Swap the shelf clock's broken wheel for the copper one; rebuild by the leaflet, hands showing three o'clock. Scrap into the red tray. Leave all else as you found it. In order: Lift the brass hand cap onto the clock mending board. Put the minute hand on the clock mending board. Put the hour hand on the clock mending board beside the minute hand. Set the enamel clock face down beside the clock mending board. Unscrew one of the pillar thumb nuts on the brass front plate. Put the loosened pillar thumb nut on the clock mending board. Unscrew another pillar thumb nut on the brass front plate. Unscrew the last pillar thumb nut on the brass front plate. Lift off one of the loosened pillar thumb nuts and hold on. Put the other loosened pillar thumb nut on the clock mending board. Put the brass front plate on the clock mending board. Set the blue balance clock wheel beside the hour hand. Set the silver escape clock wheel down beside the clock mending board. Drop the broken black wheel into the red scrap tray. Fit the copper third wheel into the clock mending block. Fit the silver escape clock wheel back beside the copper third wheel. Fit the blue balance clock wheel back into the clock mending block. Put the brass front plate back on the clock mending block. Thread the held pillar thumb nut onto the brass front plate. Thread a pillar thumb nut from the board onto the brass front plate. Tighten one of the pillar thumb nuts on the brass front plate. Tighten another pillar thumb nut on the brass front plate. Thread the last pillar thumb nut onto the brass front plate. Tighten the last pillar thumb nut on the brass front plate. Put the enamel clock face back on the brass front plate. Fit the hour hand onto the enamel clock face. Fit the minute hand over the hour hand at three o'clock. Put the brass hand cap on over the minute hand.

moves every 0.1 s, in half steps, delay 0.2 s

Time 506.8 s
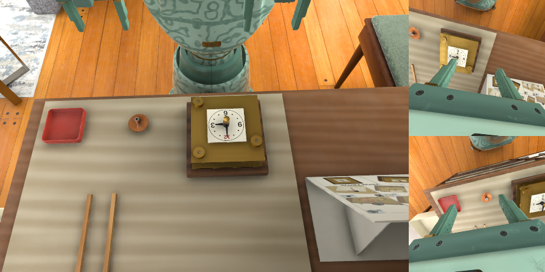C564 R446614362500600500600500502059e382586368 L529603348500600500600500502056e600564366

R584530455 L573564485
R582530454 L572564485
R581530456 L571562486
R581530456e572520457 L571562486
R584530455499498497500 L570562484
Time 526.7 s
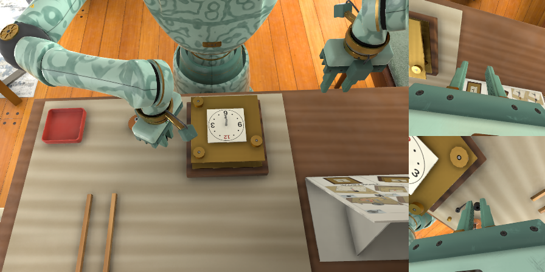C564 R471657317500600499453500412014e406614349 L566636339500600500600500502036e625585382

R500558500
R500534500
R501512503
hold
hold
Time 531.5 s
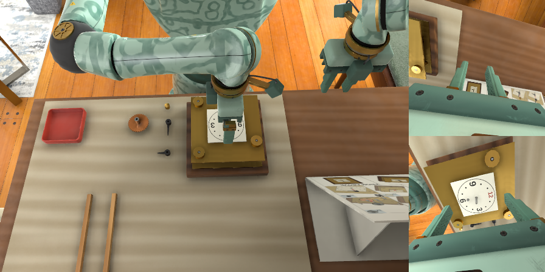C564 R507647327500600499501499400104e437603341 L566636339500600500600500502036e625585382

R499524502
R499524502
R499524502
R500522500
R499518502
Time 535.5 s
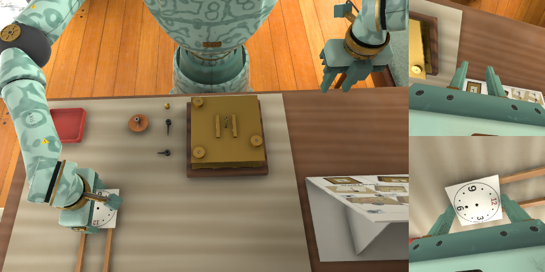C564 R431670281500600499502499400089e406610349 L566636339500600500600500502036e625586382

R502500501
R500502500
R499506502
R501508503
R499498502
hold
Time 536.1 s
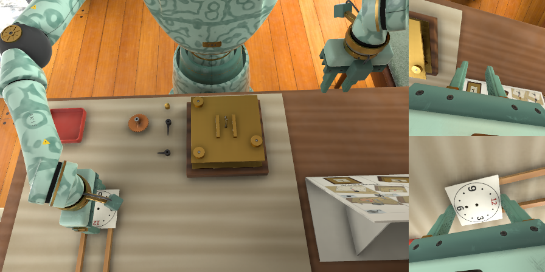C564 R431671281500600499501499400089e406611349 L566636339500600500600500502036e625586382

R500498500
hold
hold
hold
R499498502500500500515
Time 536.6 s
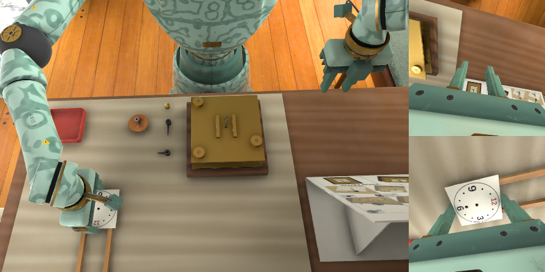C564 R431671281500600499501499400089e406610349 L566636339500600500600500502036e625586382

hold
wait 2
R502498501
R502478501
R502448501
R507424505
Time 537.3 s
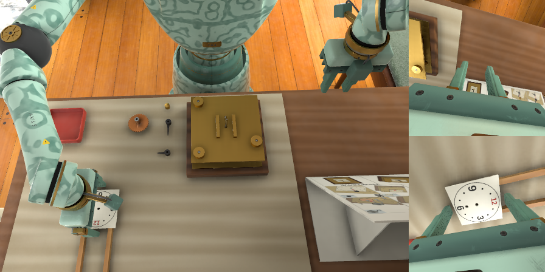C564 R431671281500600499501499400104e406610349 L566636339500600500600500502036e625586382

R514412508
R523420512500522500500
R532438516500552500500
R540460519500576500500
R545472521500594500500
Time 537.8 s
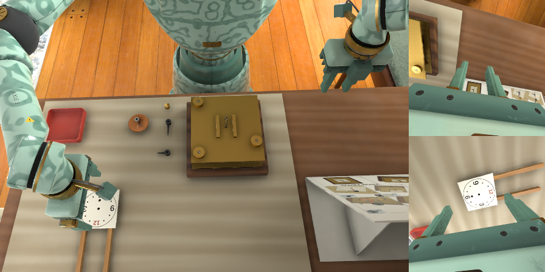C564 R434652283500600499494499400104e404600349 L566636339500600500600500502036e625586382

R553482524500606500500
R557492529500608500500e511520494
R559498529500606500500e516526492
R561498530498608499500e518526493
R563498531498606499500
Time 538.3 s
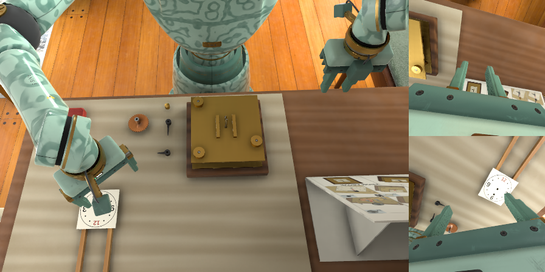C564 R449645290500600499413499451104e408602348 L566636339500600500600500502036e625586382

R563500531500606500500e526514489
R563500531500608500500e526504489
R561498530500608500500e528502490
R561498530500606500500e530504491
R563500531500608500500e533502490
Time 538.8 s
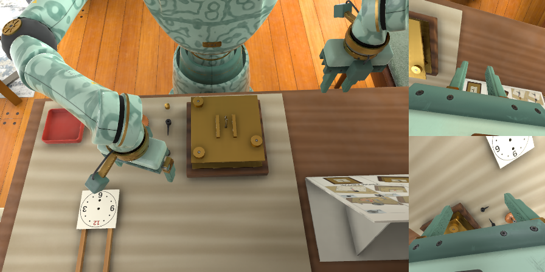C564 R466645298499600499413500550104e414605345 L566636339500600500600500502036e625585382

R563500531500608500500e534500491
R561498530501606498500e536502491
R559498529499604497500e535504493
R556498528500598500500e535500493
R539498521500566500500e526498496
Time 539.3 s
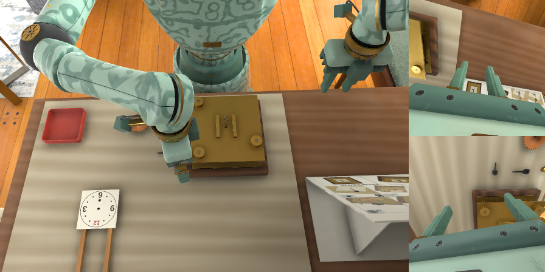C564 R484645306500600499498501600104e424606343 L566636339500600500600500502036e625585382

R516498509500526500500
hold
hold
R500514500501500498460
R502530501500500500460
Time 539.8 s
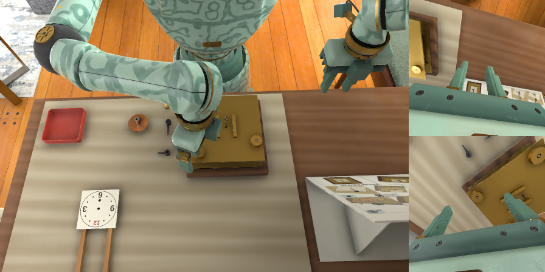C564 R490645309499600499537501593104e428605342 L566636339500600500600500502036e625586382

R502532501500500500460
R502528501500500500472
R499526502
R499524502
R499514502
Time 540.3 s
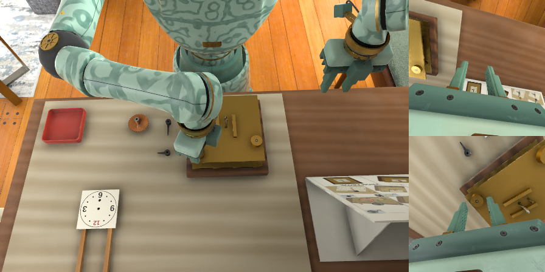C564 R491653309499600500538501593036e428611343 L566636339500600500600500502036e625586382

R499504502
hold
hold
R500498500498450499464
R500498500500400500500
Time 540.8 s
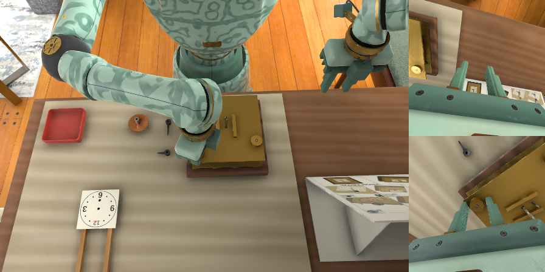C564 R491655309500600500537501593036e428612343 L566636339500600500600500502036e625586382

R500498500500384500500
R500498500500384500500
R500498500500384500500
R500498500500386500500
R500498500500386500500
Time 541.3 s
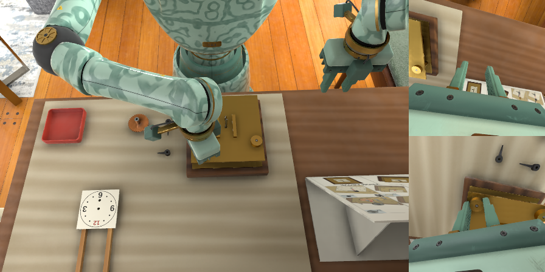C564 R491655309500600499438500579025e427605342 L566636339500600500600500502036e625586382

R500498500500384500500
R501498498500384500500e500484500
R501498498500386500500
R501498498500384500500
R501498498500384500500
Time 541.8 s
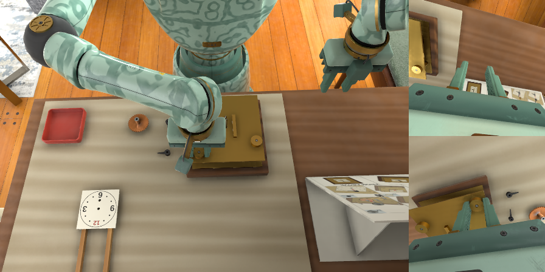C564 R490655309500600499400500491025e426600342 L566636339500600500600500502036e625586382

R503498499500384500500
R503498499500384500500
R503498499500384500500
R503498499501384498500
R502498501501384498500
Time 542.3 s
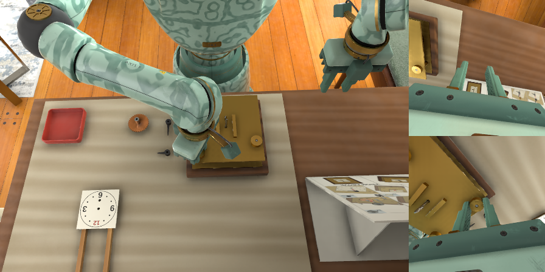C564 R490655309499600499464499407025e427595342 L566636339500600500600500502036e625586382

R504498502501384498500
R504498502500384500500
R504498502500384500500e502496501
R504498502500384500500
R503498503502386501500
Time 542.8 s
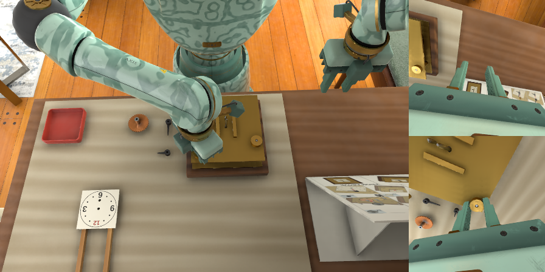C564 R490655309500600499576499435025e428590343 L566636339500600500600500502036e625586382

R503498503502384501500
R501498503502392501500
R501498503502434501500
R501498503502478501500
hold
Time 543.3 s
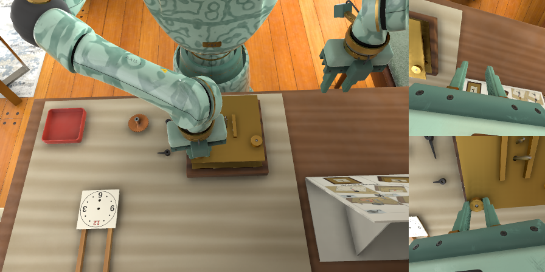C564 R491655309500600499597500523025e428587343 L566636339500600500600500502036e625586382

R501498503500500500500
hold
R501498503500508500511
R501498503500550500500
R501498503500594500500
R499500502500612500500
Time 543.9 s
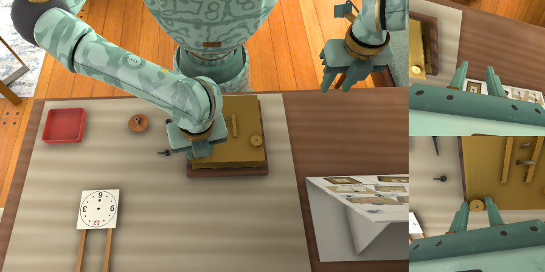C564 R491655309500600499599500517036e428587343 L566636339500600500600500502036e625586382

R498500499500616500500
R500498500500616500500
R499498502500616500500
R499500502497614501500
R499500502497614501500
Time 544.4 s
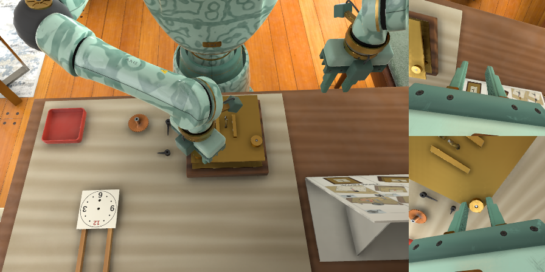C564 R491655309500600500561500421036e428590343 L566636339500600500600500502036e625586382

R500498500500616500500e496522498
R500498500500616500500
R499500502498614499500
R499500502498614499500
R500500500500616500500
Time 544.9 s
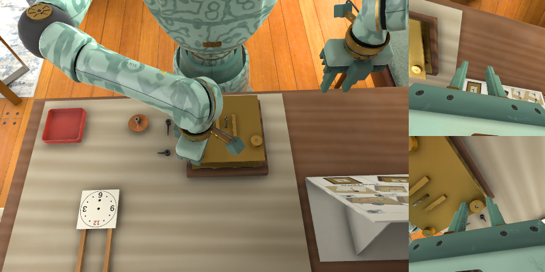C564 R491655309500600499457499410036e427594342 L566636339500600500600500502036e625585382

R500500500500616500500
R499498502500614500500
R499498502500614500500
R500500500499616502500
R500500500499616502500
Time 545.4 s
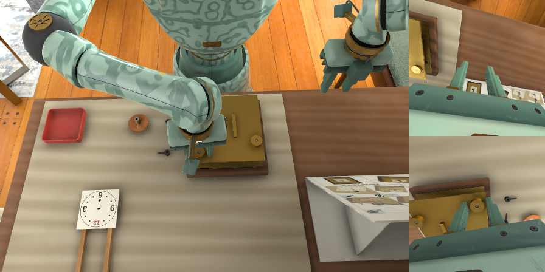C564 R491655309500600499400500498036e426599342 L566636339500600500600500502036e625585382

R501498503500616500500
R499498502500616500500
R499500502500616500500e502530501
R502500501500614500500
R500500500500614500500
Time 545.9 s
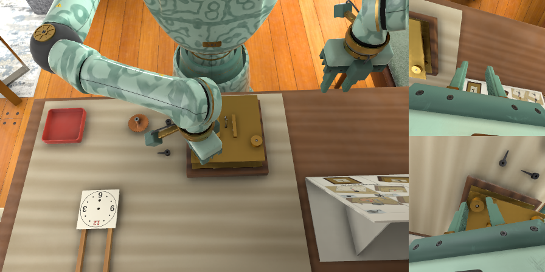C564 R491655309500600499465500594036e427607342 L566636339500600500600500502036e625585382

R499498502499614502500
R499498502499616502500
R500498500500608500500
R499500502500566500500
R501500503500520500500
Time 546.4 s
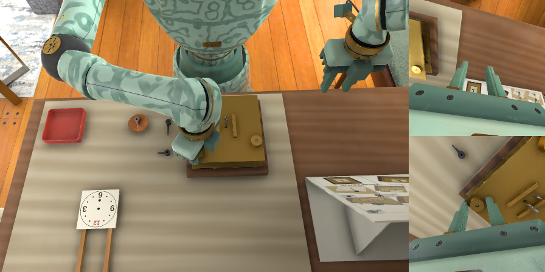C564 R491655309500600499567500574036e428613343 L566636339500600500600500502036e625586382

hold
hold
R500498500500450500464
R500498500500400500500
R499500502500386500500
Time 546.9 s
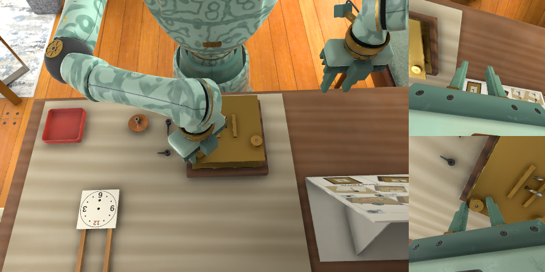C564 R491655309500600500562500579028e428613343 L566636339500600500600500502036e625586382

R499500502500386500500
R497500501500386500500e496482498
R498500499500384500500
R498500499500384500500
R498500499500384500500
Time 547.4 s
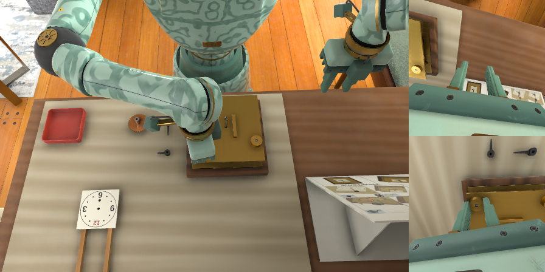C564 R491655309500600500468500595026e427607342 L566636339500600500600500502036e625586382

R498500499500386500500
R499500497498386499500
R501500498498384499500
R501500498498384499500
R501500498498384499500
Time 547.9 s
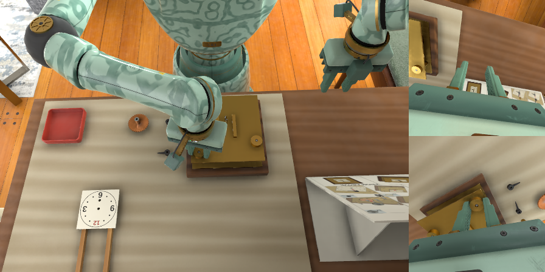C564 R491655310500600500400500502026e426599342 L566636339500600500600500502036e625586382

R501500498500384500500
R503500499500386500500e502488501
R503500499500386500500
R503500499501382498500
R503500499501384498500
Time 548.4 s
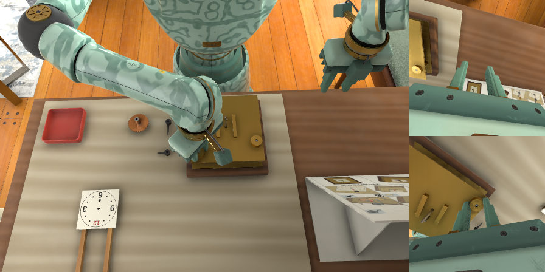C564 R490655309499600499444499417026e427595342 L566636339500600500600500502036e625586382

R504500500501386498500
R504500502500384500500
R504500502500384500500
R504500502500384500500
R504500502502382501500
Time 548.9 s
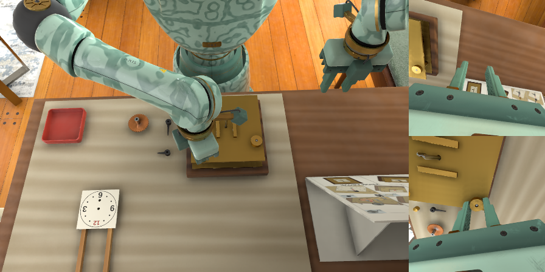C564 R490655309500600499558499419026e428590343 L566636339500600500600500502036e625586382

R503500503502386501500
R503500503502384501500
R503500503502392501500e502498501
R501500503502432501500
hold
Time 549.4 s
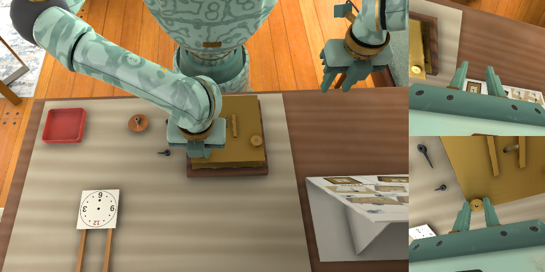C564 R491655309500600499600500505026e428587343 L566636339500600500600500502036e625586382

hold
R501500503500500500500
R501500503500508500510
R501500503500550500500
R501500503500594500500
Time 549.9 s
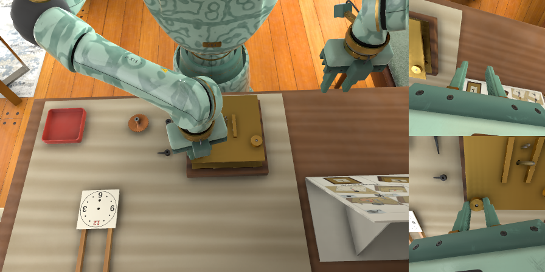C564 R491655309500600499597500524026e429587343 L566636339500600500600500502036e625586382

R499498502500610500500
R499498502500616500500
R500500500498614499500
R500500500497616501500
R499498502500616500500
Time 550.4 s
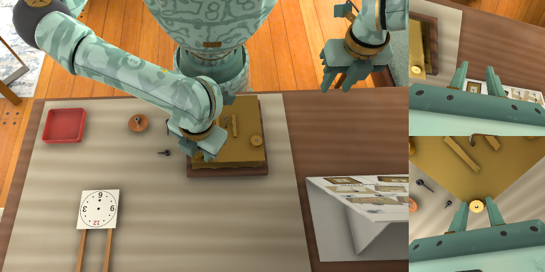C564 R491655309500600500578500437036e428589343 L566636339500600500600500502036e625586382

R499498502500616500500
R499500502500616500500
R502498501498616499500
R500500500500616500500
R500500500500614500500e496522498
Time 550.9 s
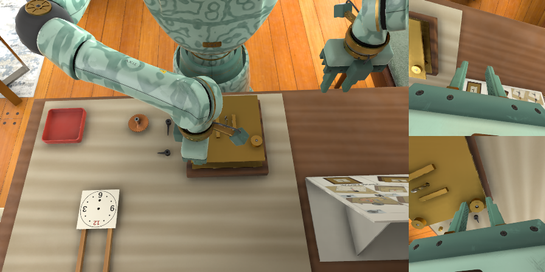C564 R491655309500600499467499406036e427593343 L566636339500600500600500502036e625586382

R499498502499614502500
R499498502499616502500
R499498502498616499500
R499500502498616499500
R500500500500614500500
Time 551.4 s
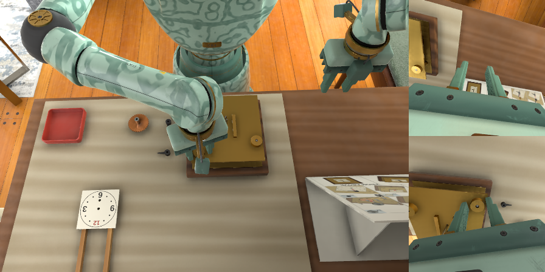C564 R491655309500600499403500477036e427597342 L566636339500600500600500502036e625586382

R502500501500616500500
R500498500500616500500
R499500502500614500500e502528501
R499500502500616500500
R499500502500616500500
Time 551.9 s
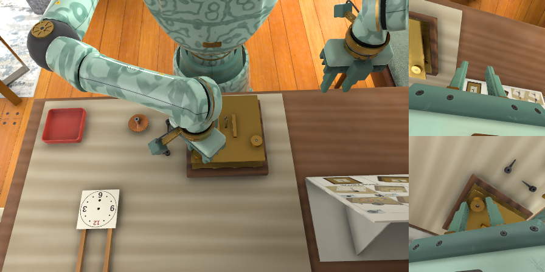C564 R491655309500600499445501584036e426605342 L566636339500600500600500502036e625586382

R500500500499616502500
R499500502500614500500
R499498502500614500500
R499498502500606500500
R500498500500566500500
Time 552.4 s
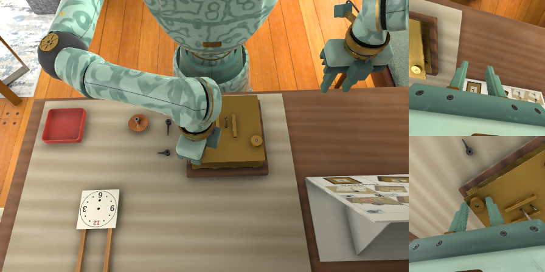C564 R491655309500600499551501586036e427611343 L566636339500600500600500502036e625586382

R500500500500522500500
hold
hold
R501498503500450500465
R501498503500400500500
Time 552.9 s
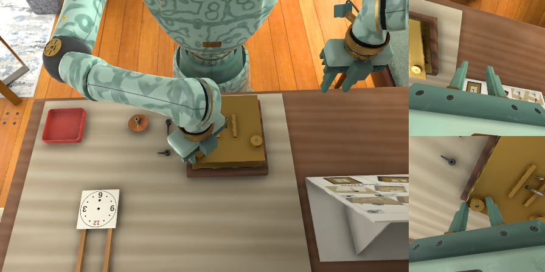C564 R491655309500600499574501567036e428613343 L566636339500600500600500502036e625586382

R499498502500386500500e496480498
R499498502500384500500
R499498502500384500500
R500498500500384500500
R500498500500386500500
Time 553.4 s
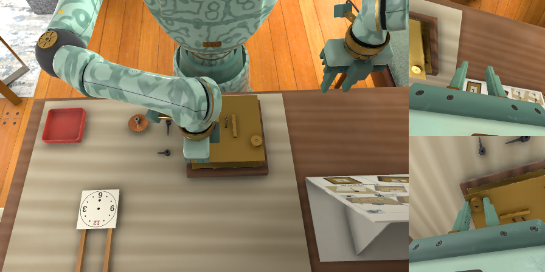C564 R491655309500600499478501598026e427607342 L566636339500600500600500502036e625585382

R498498499499384502500
R498498499499384502500
R500498500500386500500
R501498498500386500500
R501498498499384502500
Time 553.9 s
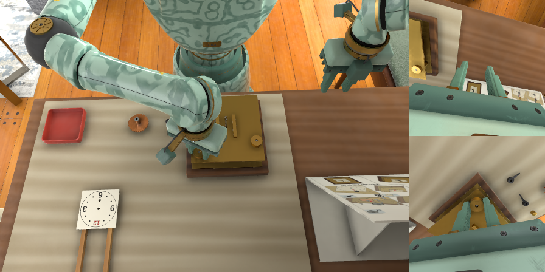C564 R491655309500600499403500524026e426600342 L566636339500600500600500502036e625586382

R501498498500384500500e502486501
R501498498500384500500
R503498499498386499500
R503498499498386499500
R503498499500382500500
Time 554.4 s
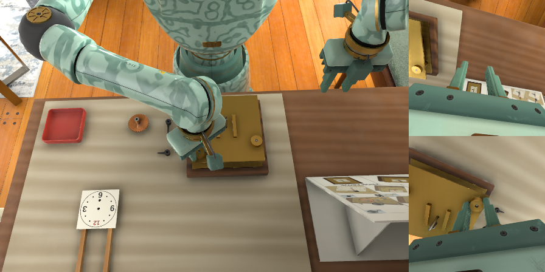C564 R490655309500600500435499424026e427595342 L566636339500600500600500502036e625585382

R503498499500384500500
R502498501500386500500
R504498502501384498500
R504498502501384498500
R504498502500384500500
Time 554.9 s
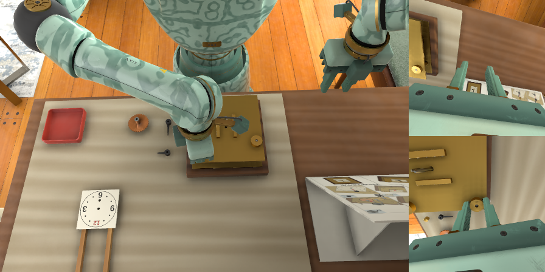C564 R490655309500600499539499408026e428590343 L566636339500600500600500502036e625586382

R504498502500384500500
R503498503502384501500e502496501
R501498503502384501500
R501498503502392501500
R501498503502434501500
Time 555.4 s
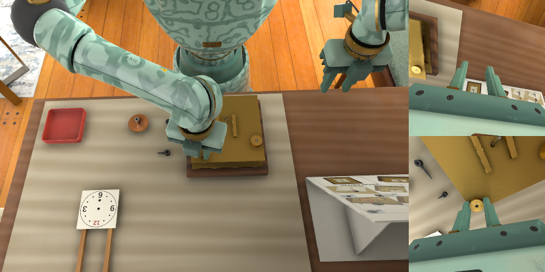C564 R490655309500600499600500495026e428588343 L566636339500600500600500502036e625586382

hold
R501498503500498500500
hold
hold
R501498503500550500510
R501498503500598500500
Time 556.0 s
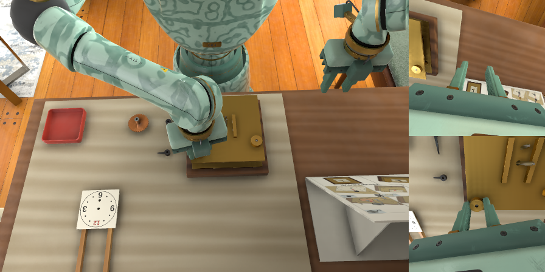C564 R491655309500600499597500524026e428587343 L566636339500600500600500502036e625586382

R499498502500616500500
R497500501500616500500
R500500500500616500500
R502500501500616500500
R499498502497616501500
